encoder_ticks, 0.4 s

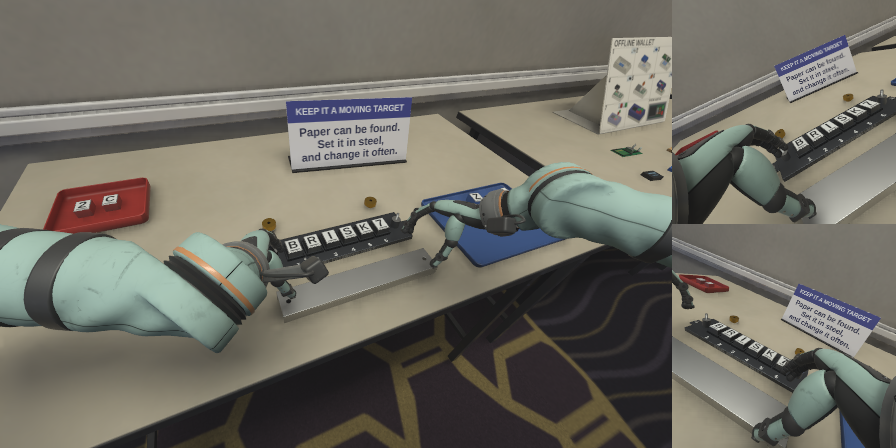R joints 43 96 -25 122 104 -49 55, 514 -263 868, -7 42 -91, 99 16 0, 66, tips 13 0 105, 20 79 105, 5 79 105. L joints 103 44 -76 126 77 -104 158, 497 -26 874, 13 -38 -92, -98 -18 -7, 65, tips 13 0 105, 20 -78 106, 5 -78 106. Torso joints 118. Base. Head -14 27. Camera 243 -23 1221, 68 -21 -70, -23 -97 7
2532,3136,1766,3431,3227,1493,2672,66,13,0,105,20,79,105,5,79,105,3225,2551,1185,3484,2926,861,3845,65,13,0,105,20,-78,106,5,-78,106,118,0,0,2048,1892,2360

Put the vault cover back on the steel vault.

2533,3135,1765,3431,3227,1492,2673,66,13,0,105,20,79,105,5,79,105,3228,2506,1188,3471,2944,864,3877,65,13,0,105,20,-78,105,5,-78,106,118,0,0,2048,1893,2360
